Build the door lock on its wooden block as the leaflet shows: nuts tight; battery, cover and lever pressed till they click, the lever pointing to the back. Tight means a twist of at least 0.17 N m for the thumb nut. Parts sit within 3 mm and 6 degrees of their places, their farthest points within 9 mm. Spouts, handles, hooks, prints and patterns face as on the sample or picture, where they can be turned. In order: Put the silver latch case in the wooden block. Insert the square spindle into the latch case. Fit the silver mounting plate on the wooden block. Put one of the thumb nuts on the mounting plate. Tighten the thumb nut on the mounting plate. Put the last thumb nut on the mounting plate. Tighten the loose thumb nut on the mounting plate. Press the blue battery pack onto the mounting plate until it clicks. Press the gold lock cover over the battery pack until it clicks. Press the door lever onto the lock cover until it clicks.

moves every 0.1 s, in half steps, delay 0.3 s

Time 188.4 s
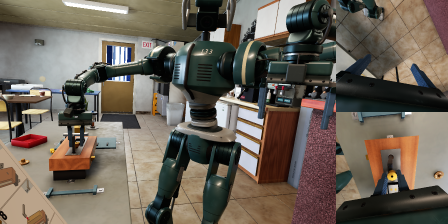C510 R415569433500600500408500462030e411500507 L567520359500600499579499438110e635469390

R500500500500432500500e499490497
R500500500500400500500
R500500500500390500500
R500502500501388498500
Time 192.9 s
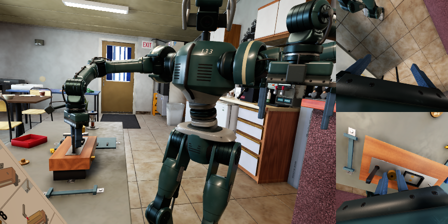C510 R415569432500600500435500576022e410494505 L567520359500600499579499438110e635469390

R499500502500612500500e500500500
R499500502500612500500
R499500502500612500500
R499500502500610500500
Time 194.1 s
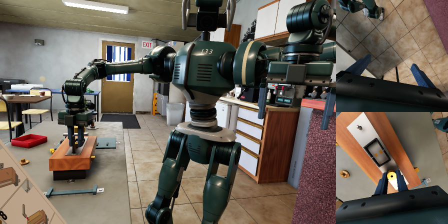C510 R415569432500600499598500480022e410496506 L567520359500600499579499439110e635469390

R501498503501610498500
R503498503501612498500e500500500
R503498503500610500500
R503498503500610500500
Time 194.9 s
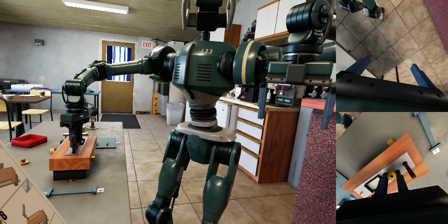C510 R415569432500600499473499404022e411498506 L567520359500600499579499438110e635469390

R502498501500586500500
R502498501500542500500
hold
hold
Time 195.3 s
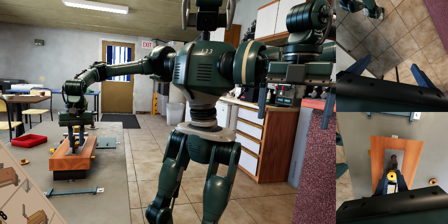C510 R415569433500600500412500453022e411500507 L567520359500600499579499438110e635469390

R502498501500500500510
R502498501500500500508
hold
hold
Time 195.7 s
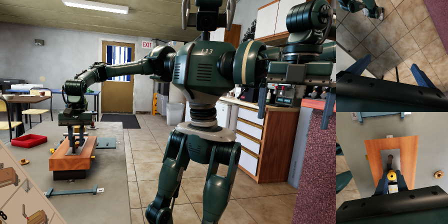C510 R415569433500600500407500462022e411500507 L567520359500600499579499438110e635469390

R498500499500492500500
R498500499500454500500
R500500500500414500500e498490499
R500500500500394500500
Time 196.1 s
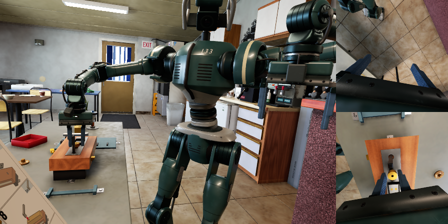C510 R415569433500600500408500462030e411500507 L567520359500600499579499438110e635469390

R500500500500388500500
R500502500501388498500
R500500500500388500500e499492497
R500500500500390500500
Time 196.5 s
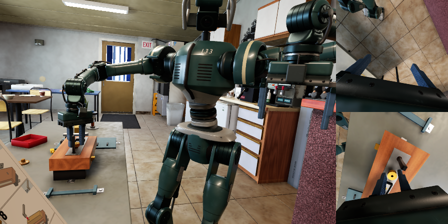C510 R415569433500600499447499415030e411499507 L567520359500600499579499438110e635469390

R500498500500388500500
R500500500500388500500
R500500500500390500500e499492497
R500500500500388500500
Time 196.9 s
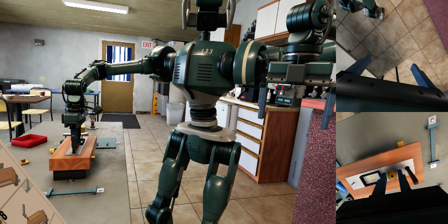C510 R415569433500600500527500404030e411498506 L567520359500600499579499438110e635469390

R501500498500388500500
R502502501500390500500
R499500502500390500500e499492497
R499500502500388500500
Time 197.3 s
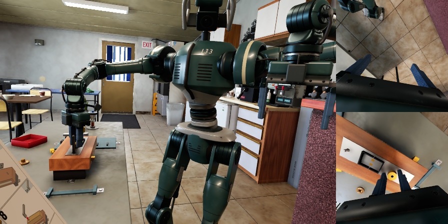C510 R415569432500600500589500454030e410497506 L567520359500600499579499438110e635469390

R500498500500390500500
R500500500500388500500
R500500500500388500500e499492496
R500500500500390500500
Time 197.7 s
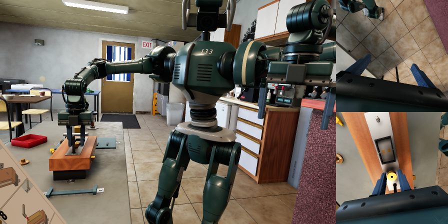C510 R415569433500600500594500533030e410496506 L567520359500600499579499438110e635469390

R501500498500388500500
R500500500500388500500
R498500499500390500500e499490497
R500500500500390500500
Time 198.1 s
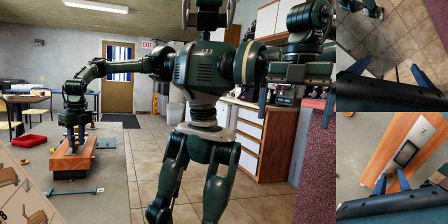C510 R415569433500600500539500592030e410495505 L567520359500600499579499439110e635469390

R500500500498388499500
R500500500498390499500
R500500500500390500500
R500500500500390500500e500494494
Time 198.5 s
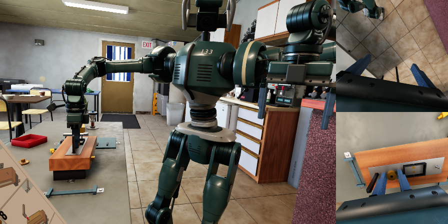C510 R415569432500600500459500591030e410494505 L567520359500600499579499438110e635470390

R500500500500396500500
R500498500500434500500
R500500500500474500500
hold
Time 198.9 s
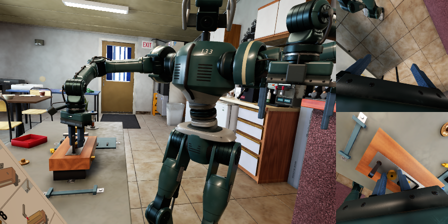C510 R415569433500600500406500533030e410493505 L567520359500600499579499439110e635469390

R500500500500502500469
R500500500500502500500
hold
hold
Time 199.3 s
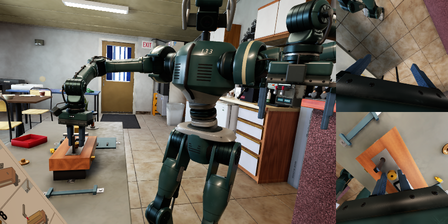C510 R415569432500600500401500513030e410493505 L567520359500600499579499438110e635469390

R500500500500508500500
R500500500500546500500
R500500500500586500500
R500500500500606500500e500500500
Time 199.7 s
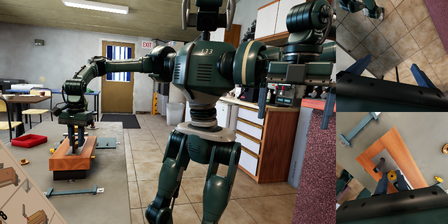C510 R415569432500600500401500514023e410493505 L567520359500600499579499438110e635469390

R500500500500610500500
R500500500500612500500
R500500500500612500500e500502500
R499500502500610500500
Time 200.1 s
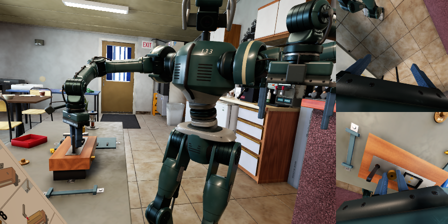C510 R415569432500600500428500570023e410494505 L567520359500600499579499439110e635469390

R499500502500612500500
R499500502500612500500
R499500502500612500500e500500500
R499500502500610500500
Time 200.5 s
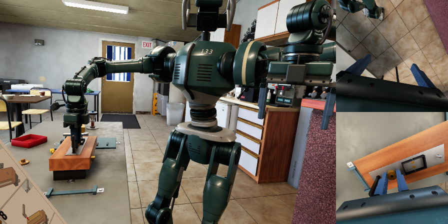C510 R415569432500600500502500600023e410494505 L567520359500600499579499438110e635469390

R499500502500610500500
R499500502500612500500
R499500502500612500500e500500500
R501500503500612500500
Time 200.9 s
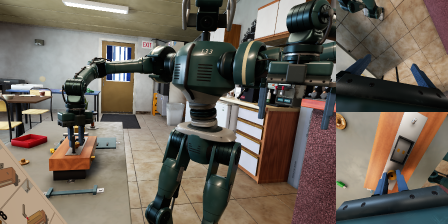C510 R415569432500600499575500567023e410495505 L567520359500600499579499439110e635469390

R501500503500610500500
R501500503500610500500
R501500503500610500500
R501500503500610500500e500498500
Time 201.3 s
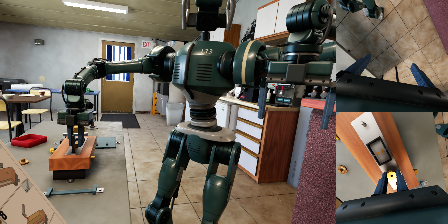C510 R415569432500600500599500490023e410496505 L567520359500600499579499438110e635469390

R501500503500610500500
R501500503500612500500
R501500503500612500500
R501500503500612500500
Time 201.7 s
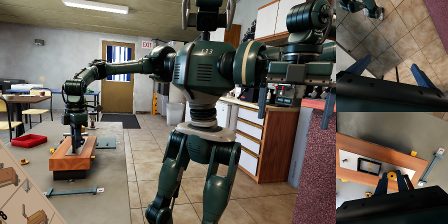C510 R415569432500600500561500421023e410497506 L567520359500600499579499438110e635469390

R501498503500612500500e500500500
R502498501500612500500
R502498501500610500500
R502498501500610500500
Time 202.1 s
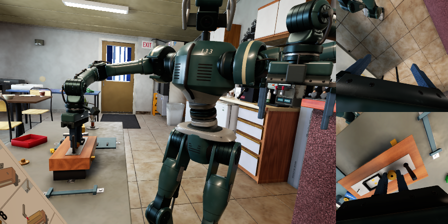C510 R415569432500600500483500402023e411499506 L567520359500600499579499438110e635469390

R502498501500604500500
R502498501500564500500e499498502
R502498501500524500500
hold
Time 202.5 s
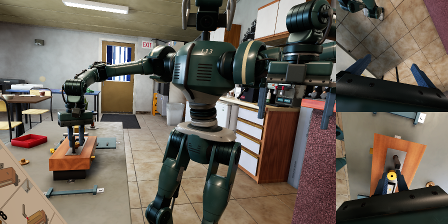C510 R415569432500600500416500445023e411500507 L567520359500600499579499438110e635469390

hold
R502498501500500500510
R502498501500500500508
hold
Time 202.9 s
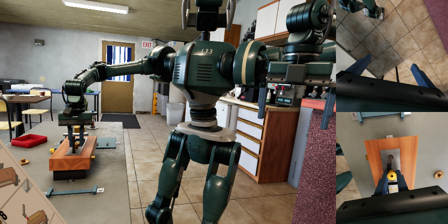C510 R415569432500600500407500463023e411500507 L567520359500600499579499438110e635469390

hold
R498502499500492500500
R498500499500454500500
R500500500500412500500
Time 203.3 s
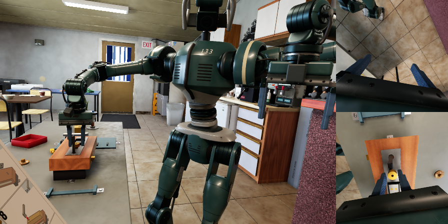C510 R415569433500600500407500463031e411500507 L567520359500600499579499438110e635469390

R500500500500394500500
R500500500500390500500e499490497
R500500500500390500500
R500500500500390500500
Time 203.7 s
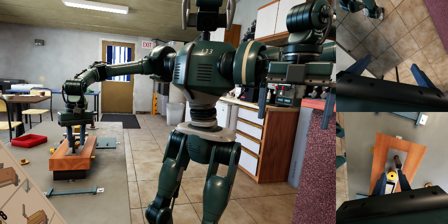C510 R415569433500600500432500427031e411499507 L567520359500600499579499438110e635469390

R500500500500390500500
R500500500500388500500e499492497
R500500500500388500500
R500500500500388500500
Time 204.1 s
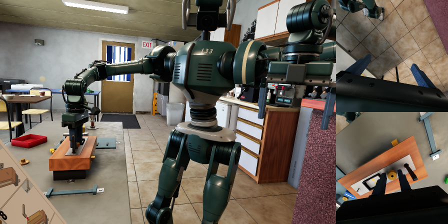C510 R415569433500600500506500400031e411498506 L567520359500600499579499438110e635469390

R500500500500390500500
R500500500500388500500e499492497
R500500500500388500500
R500500500500388500500
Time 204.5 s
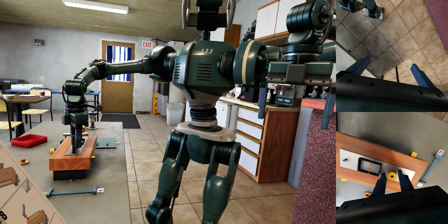C510 R415569433500600499577500436031e410497506 L567520359500600499579499438110e635469390

R500500500500388500500
R500500500500388500500e499492496
R500500500500388500500
R500500500500388500500
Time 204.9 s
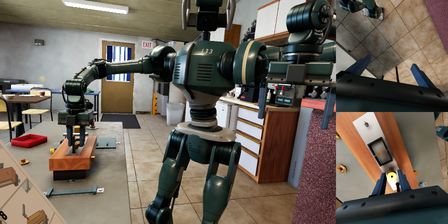C510 R415569433500600499599500514031e410496506 L567520359500600499579499438110e635469390

R500500500500390500500
R500500500500390500500e499492497
R500500500500390500500
R500500500500390500500
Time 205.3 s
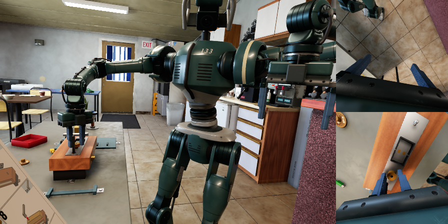C510 R415569433500600500557500582031e410495506 L567520359500600499579499439110e635469390

R500500500500388500500
R500500500500390500500e499492502
R500500500500390500500
R500500500500388500500
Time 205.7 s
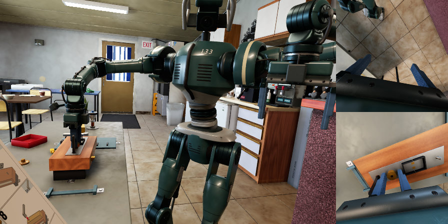C510 R415569432500600500479500598031e410494505 L567520359500600499579499438110e635469390

R500500500498388499500
R500500500498398499500e499496502
R500500500500434500500
R500500500500474500500
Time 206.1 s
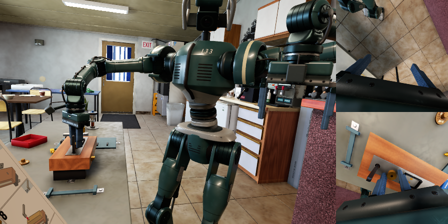C510 R415569432500600500414500551031e410494505 L567520359500600499579499439110e635469390

R500500500
R500500500500500500469
hold
hold
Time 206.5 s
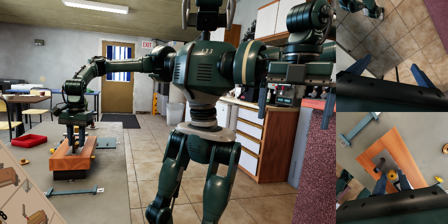C510 R415569433500600500401500513031e410493505 L567520359500600499579499438110e635469390

hold
hold
hold
R500500500500508500500
R500500500500542500500
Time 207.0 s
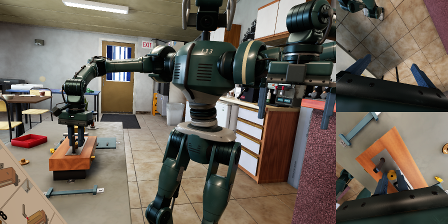C510 R415569432500600500401500514023e410493505 L567520359500600499579499438110e635469390

R500500500500578500500
R500500500500598500500e499496502
R500500500500602500500
R500500500500600500500
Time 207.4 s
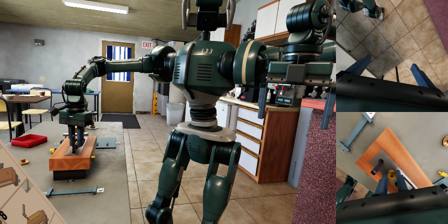C510 R415569432500600500406500534022e410493505 L567520359500600499579499438110e635469390

R500500500500602500500
R499500502500602500500
R499500502500602500500e500500500
R499500502500602500500
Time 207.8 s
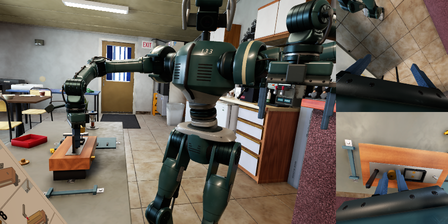C510 R415569432500600500453500588022e410494505 L567520359500600499579499438110e635469390

R499500502500602500500
R499500502500602500500
R499498502500602500500
R499498502500602500500e500500500
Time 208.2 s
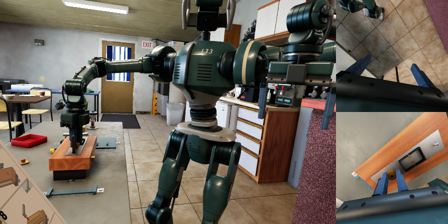C510 R415569432500600499526501596022e410494505 L567520359500600499579499439110e635469390

R499498502500602500500
R499498502500604500500
R500500500500484500500
hold
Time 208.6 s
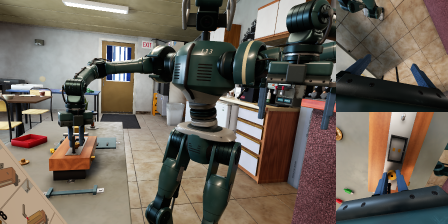C510 R415569432500600499585500553022e410496506 L567520359500600499579499439110e635469390

hold
hold
hold
R500500500500496500510
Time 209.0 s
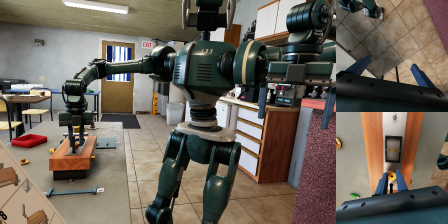C510 R415569432500600499587500550022e410496506 L567520359500600499579499438110e635469390

hold
hold
hold
hold
hold
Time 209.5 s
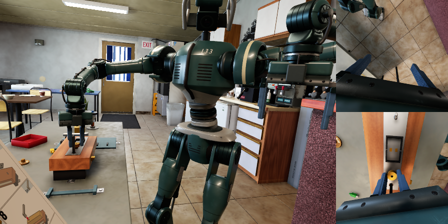C510 R415569432500600499586500551031e410496506 L567520359500600499579499438110e635469390

R500496500
R500480500
R499466504
R490470522500502500500
R481482544500506500500e496480547
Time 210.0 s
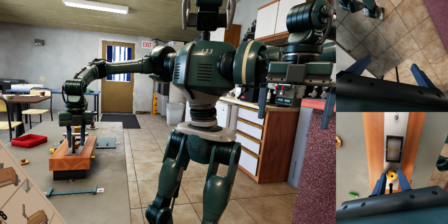C510 R415569432500600499586500551032e410496506 L567520359500600499579499438110e635469390

R475494559500508500500
R474502565500508500527
R467508578500508500500
R461508588500510500500
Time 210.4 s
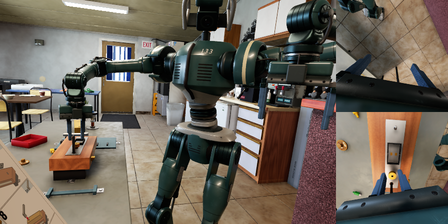C510 R413563437500600499587501550032e410493511 L567520359500600499579499438110e635469390

R460510592500512500500
R461510590500512500500
R460510592503512499500
R460508592503510499500
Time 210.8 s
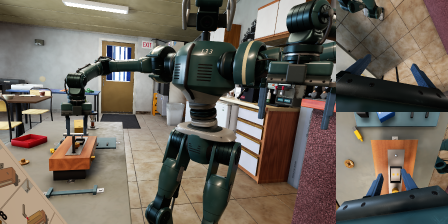C510 R406564454500600499590501544054e412491527 L567520359500600499579499438110e635469390

R460508592500510500500
R460510592500512500500
R459514594500512500500
R461520588502510501500
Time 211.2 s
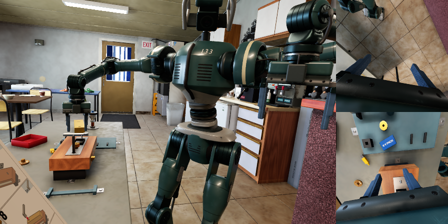C510 R398566473500600499593500536059e417490543 L567520359500600499579499439110e635469390

R468534576502510501500
R476544557500508500500
R485544531
R495536509
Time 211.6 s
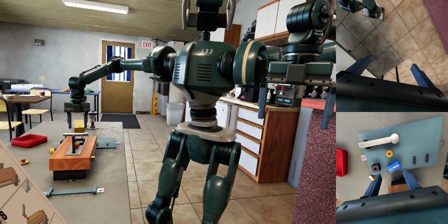C510 R390569493500600499596500528059e424487555 L567520359500600499579499438110e635469390

R501522498
hold
hold
hold
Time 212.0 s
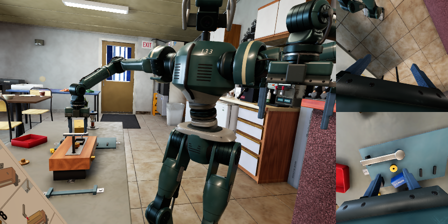C510 R387578501500600499597500525059e424487556 L567520359500600499579499438110e635469390

R503512503500502500482
R507524504
R507534504502502501500
R504534501502502501500
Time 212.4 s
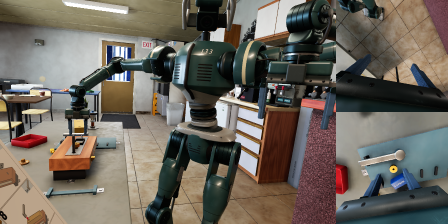C510 R387579501500600499597500525059e424487555 L567520359500600499579499438110e635469390

R502530501
R501524503
R500514500
hold
